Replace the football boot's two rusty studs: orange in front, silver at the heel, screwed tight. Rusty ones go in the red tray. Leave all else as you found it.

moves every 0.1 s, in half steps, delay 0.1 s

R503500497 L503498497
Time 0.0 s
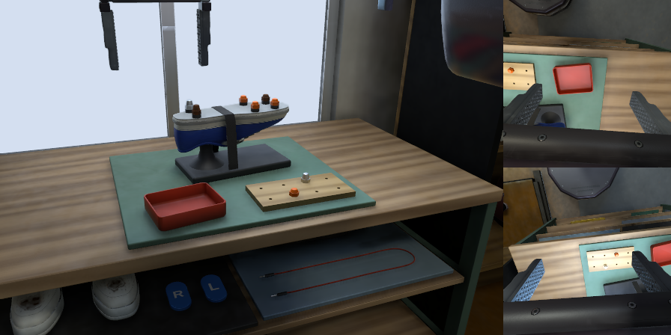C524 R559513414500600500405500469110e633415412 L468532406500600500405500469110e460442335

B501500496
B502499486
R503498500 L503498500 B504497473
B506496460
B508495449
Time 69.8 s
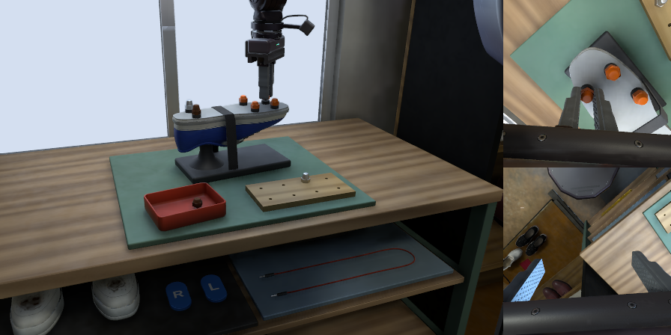C524 R611513428500600500404500528110e672415385 L509566499501600500463500407015e504444440

hold
hold
hold
hold
L501498496500500500511
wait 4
L501496499
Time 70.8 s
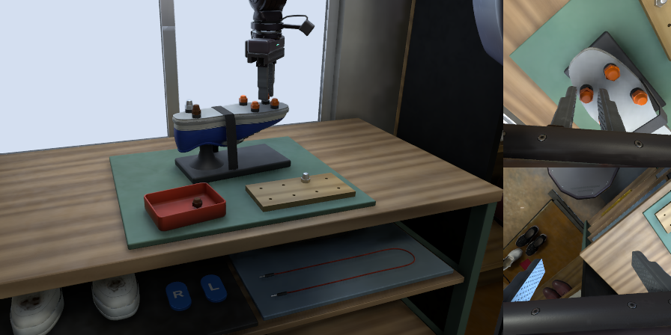C524 R611513428500600500404500527110e672415385 L508566499501600500463500407026e504444440

hold
L501500499501474501500
L500502497501434501500
L500502497500406500500
L501500499500392500500
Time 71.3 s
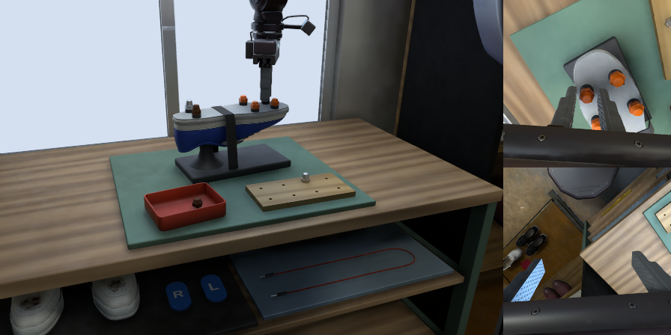C524 R611513428500600500404500528110e672415385 L508566499500600500506500400026e500447440

L501498499500386500500
L500498497500384500500
L500498497500384500500
L501496499500384500500
L500496497500384500500
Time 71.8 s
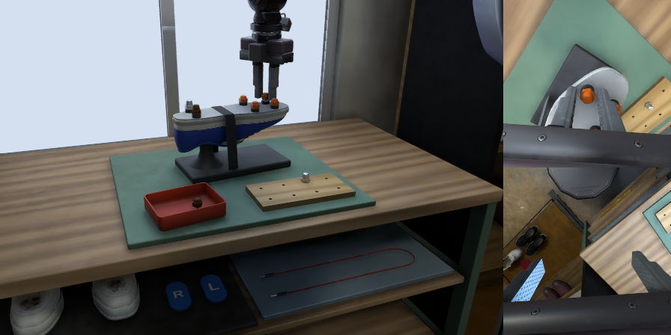C524 R611513428500600500404500527110e672415385 L508566499501600500592499461026e493454437

L501498496501384501500e483528497
L501498496501384501500
L501498496500384500500
L501496499500384500500
L501498499500384500500
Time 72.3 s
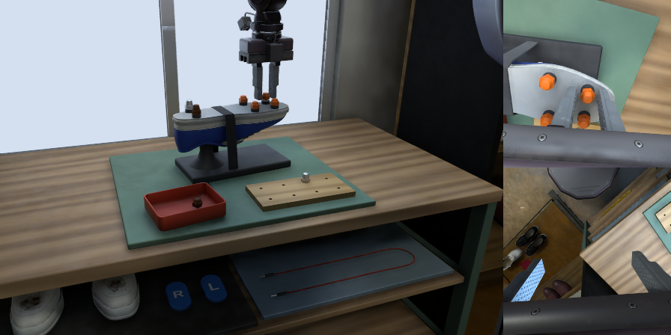C524 R611513428500600500404500527110e672415385 L508566499500600500575500566026e488460436

L501498496500384500500
L501498496500384500500e501508504
L500498497500384500500e506498506
L500496497500384500500e507496507
L503496497500384500500
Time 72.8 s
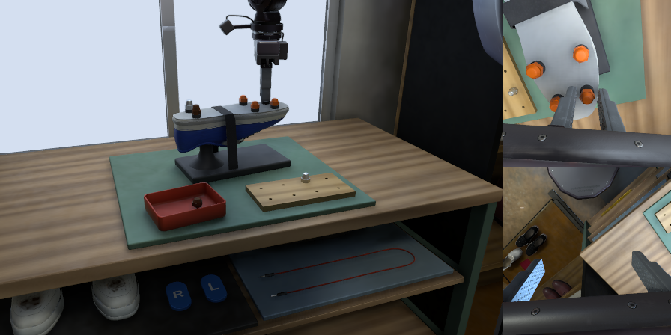C524 R611513428500600500404500528110e672415385 L508566499500600500474500597026e487462435

L503498497500384500500e506500506
L501498496500384500500
L501496499500384500500e507494504
L499498496500388500500
L503496497500398500474e506500506
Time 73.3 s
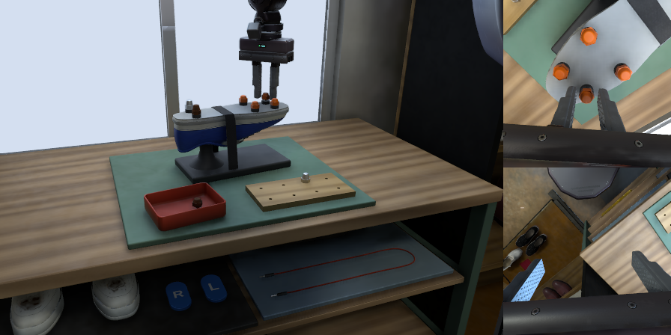C524 R611513428500600500404500527110e672415385 L508566499500600500405500530026e487462435

L501498496500426500500
L500498497500464500500e507496507
L500498497500488500500
hold
hold
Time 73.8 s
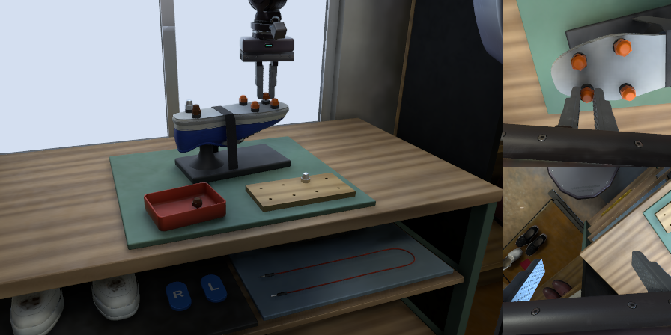C524 R611513428500600500404500528110e672415385 L508566499500600500401500485015e488461435

hold
hold
L500498497501542501500
L500498497501586501500
L500498497500606503500
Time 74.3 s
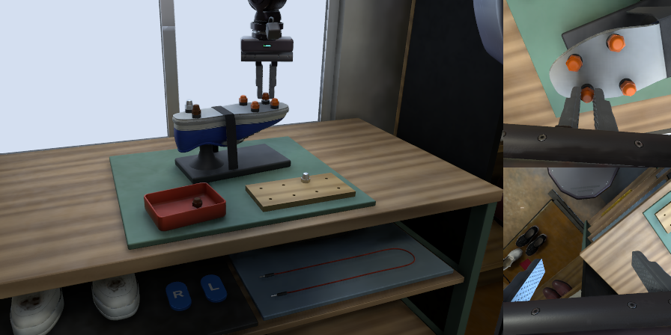C524 R611513428500600500404500528110e672415385 L508566499501600500400501507015e488461435

L500498497500614503500
L500498497500616500500
L500498497500616500500
L500498497501616501500
L500498497501616501500
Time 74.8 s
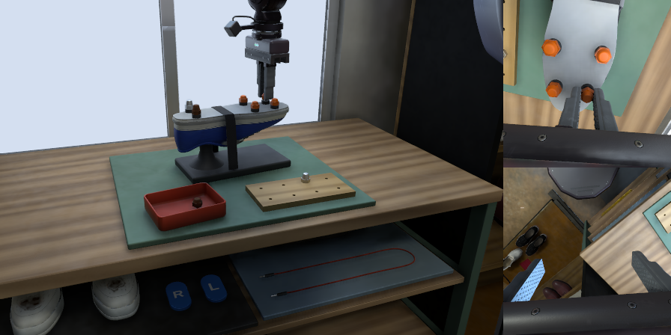C524 R611513428500600500404500528110e672415385 L508566499501600500461500592015e492455437

L500498497501616501500
L500498497501616501500
L500498497500616500500
L500498497500616500500
L500498497501616501500e527486510
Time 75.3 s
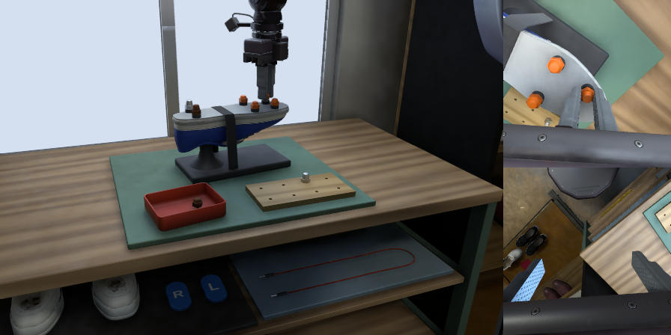C524 R611513428500600500404500528110e672415385 L508566499501600500565500576015e499447439

L500498497501616501500e513498507
L500498497500616500500e504504504
L500498497500616500500e501504504
L500498497500616500500e503504506
L500498497500616500500e506502506
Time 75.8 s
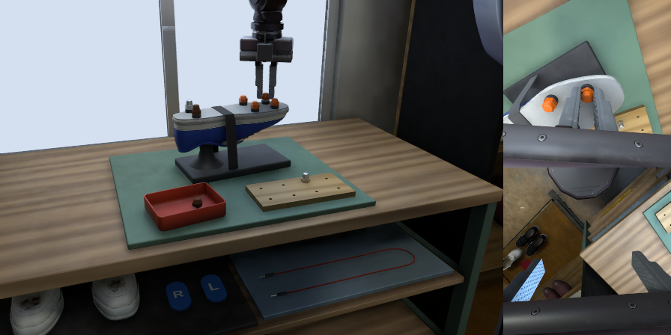C524 R611513428500600500404500528110e672415385 L508566499500600500593500464015e502445440

L500498497500616500500e501506504
L500498497500616500500e499508504
L500498497500618500500e501504504
L500498497500616500500e501506504
L500498497500610500500e501506504
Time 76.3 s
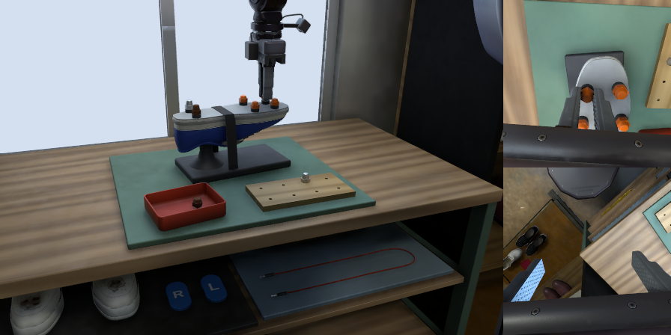C524 R611513428500600500404500527110e672415385 L508566499500600500509500400015e501446440

L500498497500596500511
L500498497500556500500
L500498497499518501500
hold
L500498497501500501500
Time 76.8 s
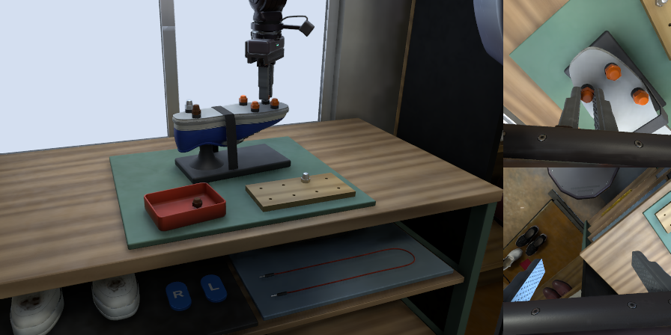C524 R611513428500600500404500528110e672415385 L508566499500600499464499407016e503444441

hold
L503496497500494500500
L503496497500460500500
L503498497500422500500
L500498497500398500500
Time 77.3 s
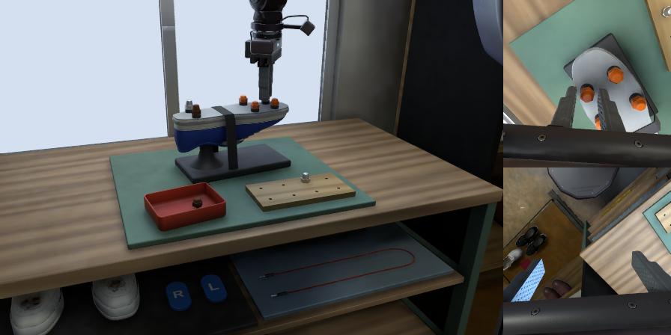C524 R611513428500600500404500527110e672415385 L508566499500600500494500400026e501446440

L500498497500388500500e466534494
L500498497500384500500
L501498496500384500500
L503498497501384501500
L503498497501384501500
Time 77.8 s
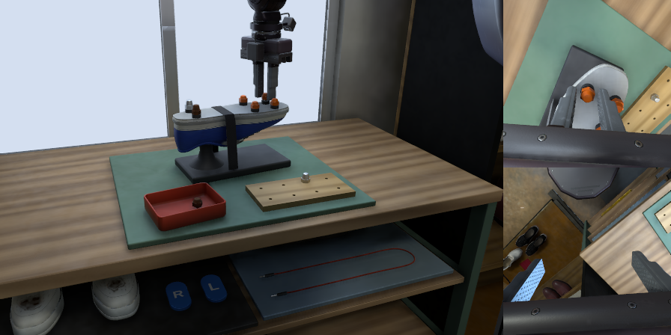C524 R611513428500600500404500527110e672415385 L508566499501600500580499440026e494453438

L501498499500384500500
L500498497500384500500
L501498496500384500500
L501498496500384500500
L501498496500384500500
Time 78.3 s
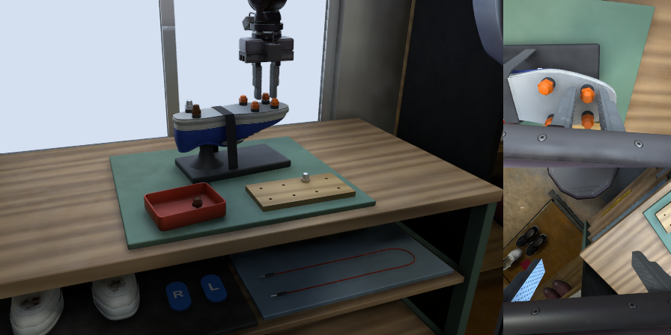C524 R611513428500600500404500528110e672415385 L508566499501600500583500555026e488460436

L501498499501384501500
L501498499500384500500e503508506
L500498497500384500500e507498507
L501496496500384500500
L503496497500384500500e506500506
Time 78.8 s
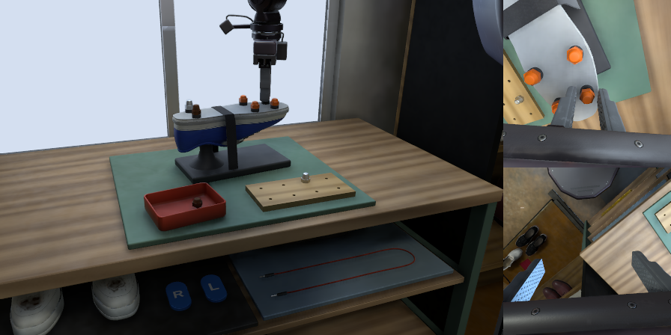C524 R611513428500600500404500528110e672415385 L508566499500600500487500599026e487462435

L500498497500384500500
L501496499500384500500e507498507
L501498496500384500500e510490507
L501498496500386500500
L501498496500392500500e504502504
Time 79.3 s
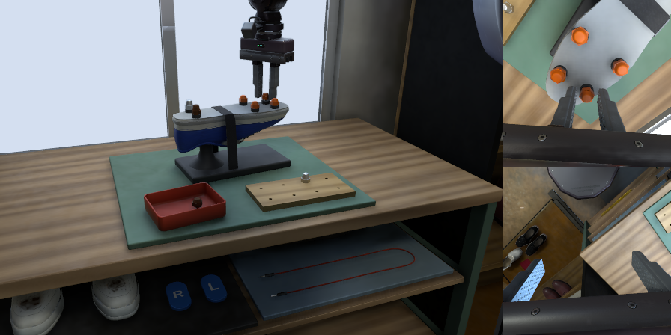C524 R611513428500600500404500528110e672415385 L508566499500600500405500533026e487462435

L500498497500406500474
L501496499500442500500
L500498497500476500500
L501498496500492500500
hold
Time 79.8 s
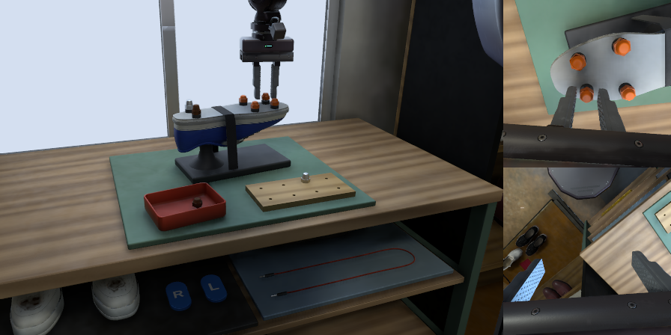C524 R611513428500600500404500527110e672415385 L508566499500600500401500485024e487463435

hold
L500498497
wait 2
L500498497500542500500
L500498497500586500500
L500498497501606501500
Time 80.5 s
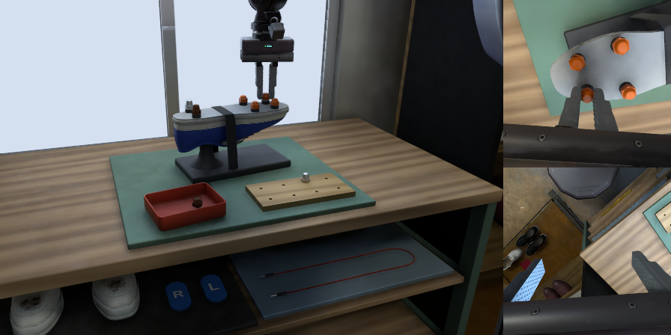C524 R611513428500600500404500528110e672415385 L508566499500600500400500498015e488462435

L500498497501612501500
L500498497500616500500
L500498497500618500500
L500498497500616500500
L500498497500616500500
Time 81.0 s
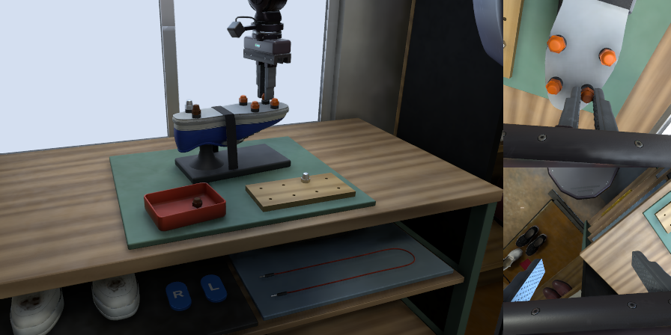C524 R611513428500600500404500528110e672415385 L508566499500600500461500592015e492455437

L500498497501616501500
L500498497501616501500e534470515
L500498497500616500500
L500498497499616501500
L500498497500616500500
